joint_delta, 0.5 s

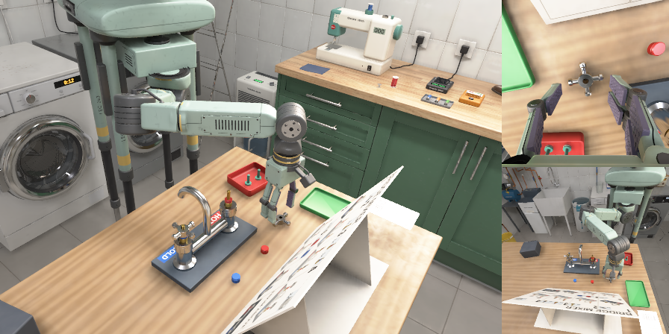R joints 45 110 -86 94 -71 92 44, 748 39 44, 1 -1 -100, 11 -99 1, 69. Torso joints 601. Base. Camera 1291 -498 681, -65 52 -56, 59 80 6

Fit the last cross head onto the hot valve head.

R500484482514483480512500 B500500500
